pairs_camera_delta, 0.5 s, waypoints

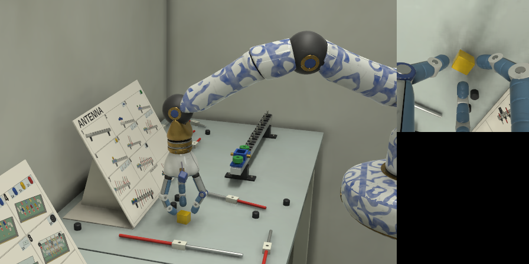R -37 185 1509, 4 95 31, -90 -10 42, 42, tips 0 -29 147, 25 14 146, -25 14 147. Base. Camera 713, 2 -94 -33

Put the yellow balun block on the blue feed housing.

position x=+0 y=+13 z=+4 rotation rx=-0.1 ry=-0.6 rz=+0.6 grip=-2 thumb thumb_x=+0 thumb_y=+2 thumb_z=+0 index index_x=-2 index_y=-1 index_z=+0 middle middle_x=+2 middle_y=-1 middle_z=+0 | base forward=+0 left=+0 turn_left=+0.0
